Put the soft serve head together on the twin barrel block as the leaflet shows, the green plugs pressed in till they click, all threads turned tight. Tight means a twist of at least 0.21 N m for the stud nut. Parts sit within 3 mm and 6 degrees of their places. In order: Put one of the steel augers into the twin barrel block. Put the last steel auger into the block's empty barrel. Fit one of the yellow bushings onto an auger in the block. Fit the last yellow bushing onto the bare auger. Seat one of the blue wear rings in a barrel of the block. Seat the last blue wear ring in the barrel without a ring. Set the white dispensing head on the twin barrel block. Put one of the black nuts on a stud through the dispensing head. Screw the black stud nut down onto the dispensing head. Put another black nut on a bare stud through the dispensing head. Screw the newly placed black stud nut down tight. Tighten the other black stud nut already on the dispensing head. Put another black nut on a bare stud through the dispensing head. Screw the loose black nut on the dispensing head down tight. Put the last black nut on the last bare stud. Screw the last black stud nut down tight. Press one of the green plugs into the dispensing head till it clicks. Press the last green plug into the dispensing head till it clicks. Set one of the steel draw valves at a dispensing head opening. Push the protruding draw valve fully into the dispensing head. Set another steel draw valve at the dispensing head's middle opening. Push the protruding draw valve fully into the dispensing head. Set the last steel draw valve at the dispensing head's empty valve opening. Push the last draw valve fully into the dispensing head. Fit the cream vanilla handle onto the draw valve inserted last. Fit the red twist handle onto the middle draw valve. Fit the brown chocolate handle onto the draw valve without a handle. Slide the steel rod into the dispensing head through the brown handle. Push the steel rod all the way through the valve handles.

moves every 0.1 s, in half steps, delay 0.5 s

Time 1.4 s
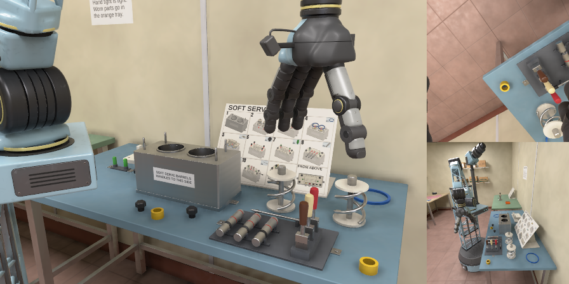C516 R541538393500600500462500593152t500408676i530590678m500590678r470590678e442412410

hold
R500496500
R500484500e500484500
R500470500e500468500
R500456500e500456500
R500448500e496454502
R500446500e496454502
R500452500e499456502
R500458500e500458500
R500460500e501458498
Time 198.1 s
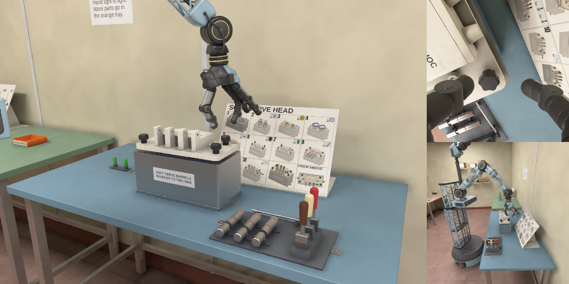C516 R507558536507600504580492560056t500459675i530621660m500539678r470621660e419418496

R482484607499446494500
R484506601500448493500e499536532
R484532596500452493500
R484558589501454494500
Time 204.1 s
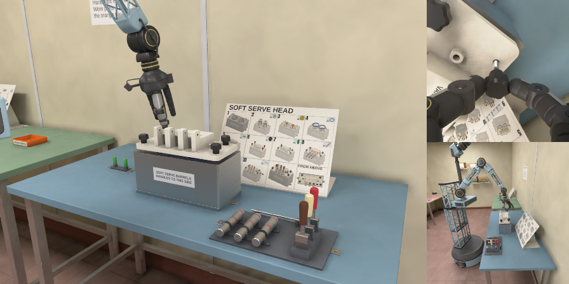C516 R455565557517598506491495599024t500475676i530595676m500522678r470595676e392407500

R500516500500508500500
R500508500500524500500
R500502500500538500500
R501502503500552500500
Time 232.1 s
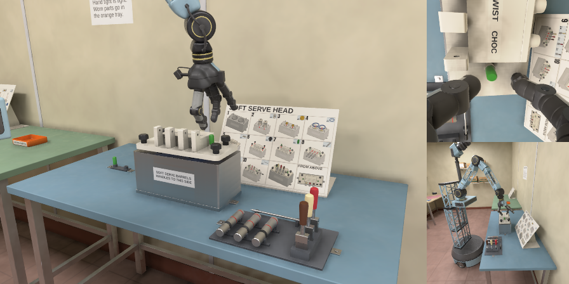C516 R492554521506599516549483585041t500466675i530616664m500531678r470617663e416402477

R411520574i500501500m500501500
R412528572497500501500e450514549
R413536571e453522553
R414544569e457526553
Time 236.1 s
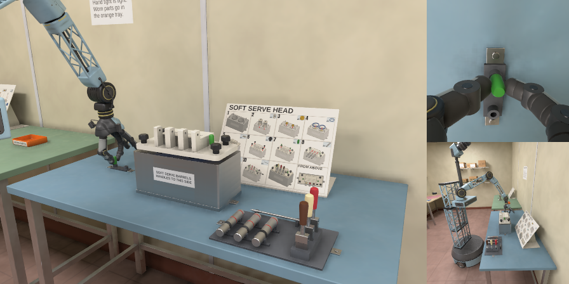C516 R394612600505599509549489586011t500481675i530610668m500516677r470611668e359449535

R561442441r500495503
R570440433499500502500i500498501r500495502
R572440430
R570440430
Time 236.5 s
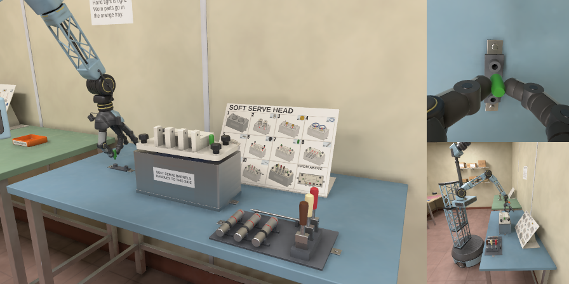C516 R396604598505599510549489586011t500481675i530602673m500516677r470606671e359443532

R570440430i500499500r500496502
R570440430
R572440430i500499500e531448451
R571440431i500497501e529452450
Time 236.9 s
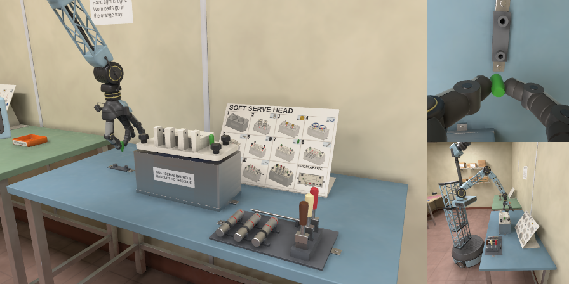C516 R410590585505599510549489586011t500481675i530598675m500516677r470598675e370427522

R570440430
R572440430
R572444430
R574462428
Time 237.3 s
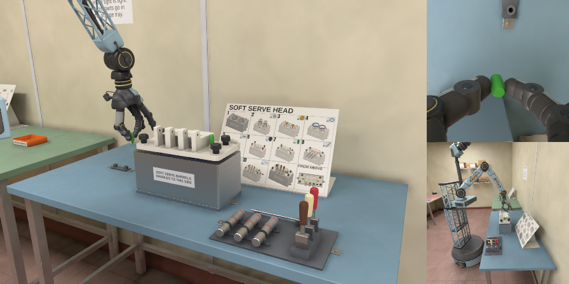C516 R425578570505599510549489586011t500481675i530597675m500516677r470595676e379415511

R572482430
R562496440
R545502455
R525502475
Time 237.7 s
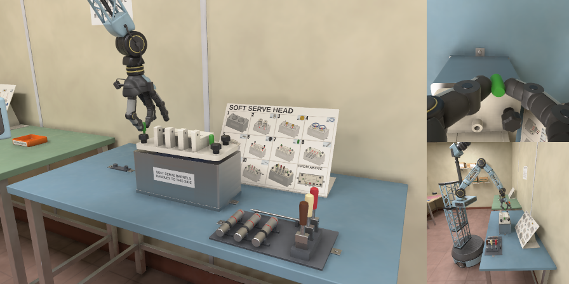C516 R439566556505599510549489587011t500481675i530595676m500516677r470595677e386405499

hold
R500500500
hold
R500502500
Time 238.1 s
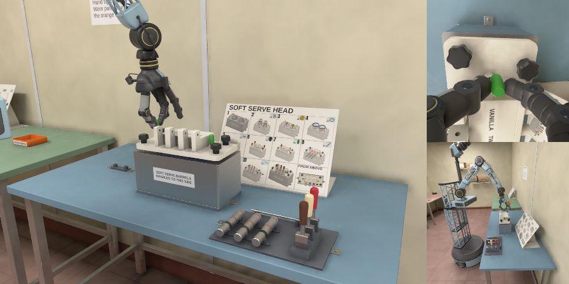C516 R452563544504599510549489586011t500481675i530594676m500516677r470595677e395402493

R500514500500502500500e504508509
R500526500503502499500e510512511
R498526499
R501520498
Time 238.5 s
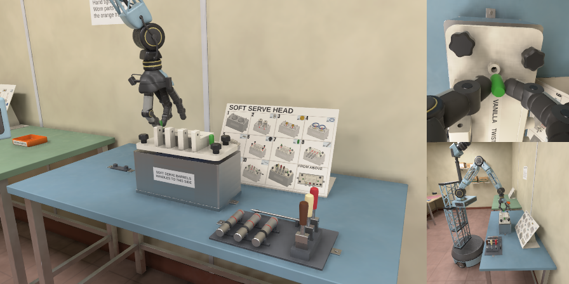C516 R453564542505599510549489587011t500481675i530594676m500516677r470595677e396402492

R500514500
R500512500
R500510500
hold
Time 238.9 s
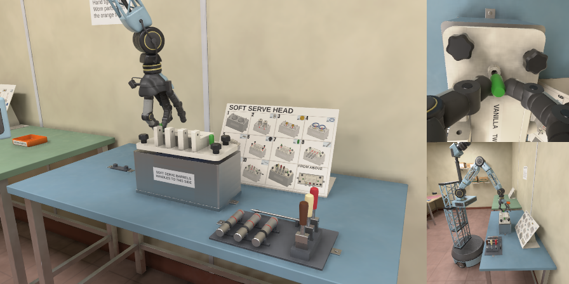C516 R453568543505599510550489586011t500481675i530594676m500516677r470595677e397404494

hold
R501504498
Rt500509497i500502499m500486495r500502499
R501506498t500517493i500505498m500474488r500505497
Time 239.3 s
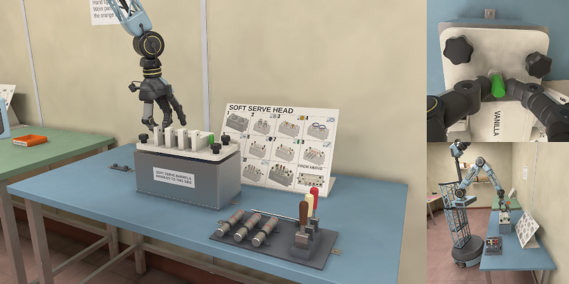C516 R453570543505599511550488586011t500482675i530594676m500516677r470595677e398405495

Rt500525488i500504498m500462479r500504498
R500508500i500501500m500462478r500501500
R500510500i500498501r500498501
R500514500i500497501r500497501
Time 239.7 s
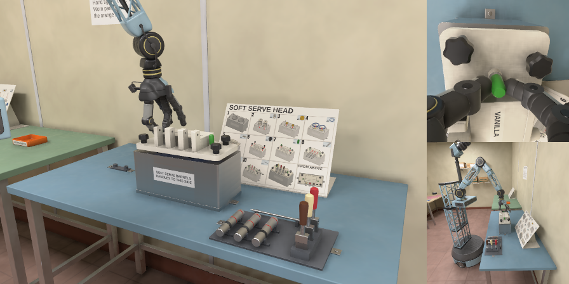C516 R453570543505599511550488586011t500482675i530594676m500516677r470595677e398406495

R500516500r500497501
R500518500
R500520500
hold
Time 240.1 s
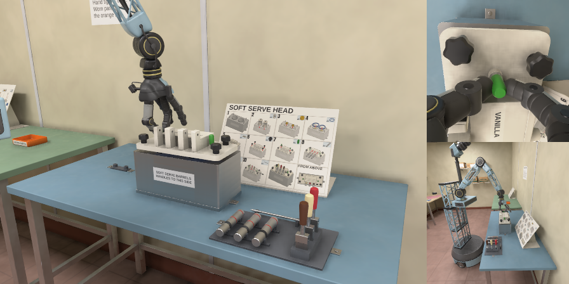C516 R453570542505599511550488586009t500483674i530598675m500516677r470598675e399406495

hold
R500506500
R500502500
R500498500
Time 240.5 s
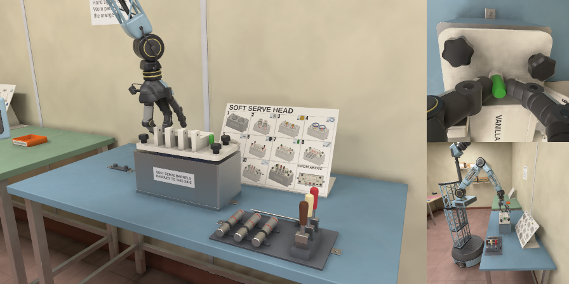C516 R453571542505599511550488586009t500484674i530595676m500516676r470595676e400406496

R500496500
hold
hold
Rt500513495m500480491
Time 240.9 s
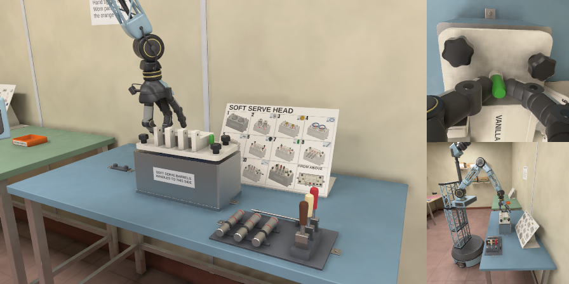C516 R453571542505599511550488586009t500483674i530595676m500515677r470595676e399406495

R500498500500502500500t500501500m500499500
Rt500499500m500501500
hold
Rt500500499m500500499
R500496500t500500499
R500478500t500496500i500502499m500504500r500502499
R501454498500498500500t500492500i500514492m500508500r500515492
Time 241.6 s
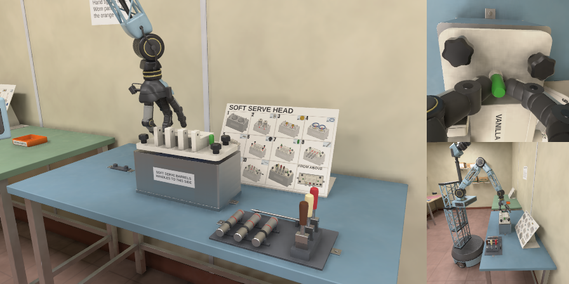C516 R453571542505599510551488586013t500481675i530595676m500518677r470595676e399406496

R504436493500494500500t500492501i500520489m500507501r500520489
R509432486499492502500t500495501i500518489r500519488
R513444482499490502500i500513491r500515489
R514462481497488501500i500510492r500510492
R510482485i500507494r500506495
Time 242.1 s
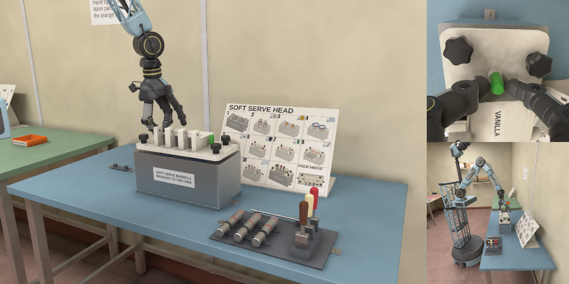C516 R453567543505599511550488586021t500477675i530599674m500521677r470600674e397404493

Ri500505496
hold
Rr500501499
hold
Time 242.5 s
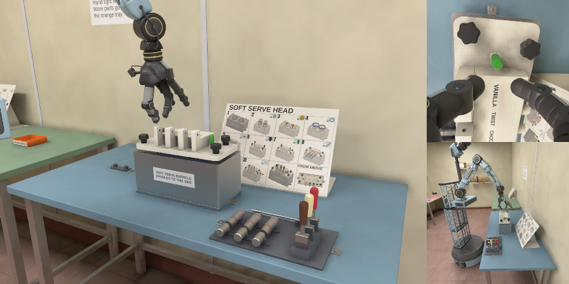C516 R455555539504599510544489589029t500472676i530620661m500525678r470622660e395397486

Rt500490503i500495504m500510503r500496503
Rt500469507i500484512m500530506r500485511
Rt500449504i500476517m500545504r500474517
Rt500447497i500473516m500552497r500473516
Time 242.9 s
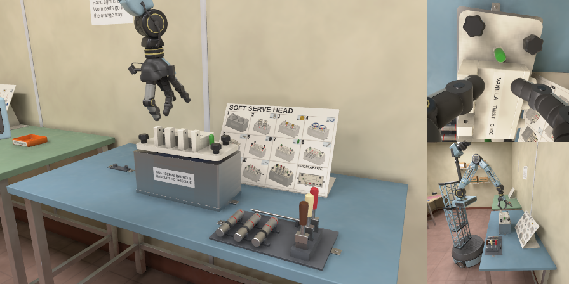C516 R456554539504599510543490590030t500472676i530625657m500525678r470624658e395397485

Rt500464494i500480510m500536494r500481510
Rt500481495m500519495
Rt500489496
hold
R502498497500498500500t500499498i500498500m500499499r500497500
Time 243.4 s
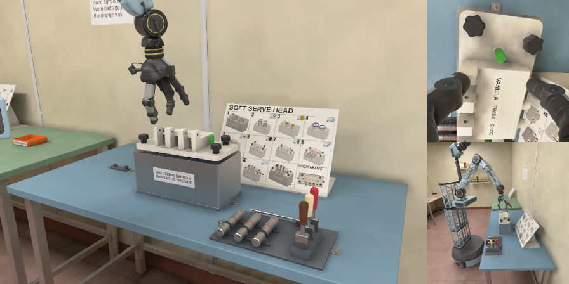C516 R456554538504599510543490590103t500436683i530606671m500562684r470605671e395397486

R512494481499490502500t500505499i500494500m500495499r500494500
R522490464497480501500t500508500i500492500m500492500r500492500
R530490453496474502500t500509500i500490500m500491500r500491500e521492478
R530490453496474502500t500510500i500490500m500491500r500490500
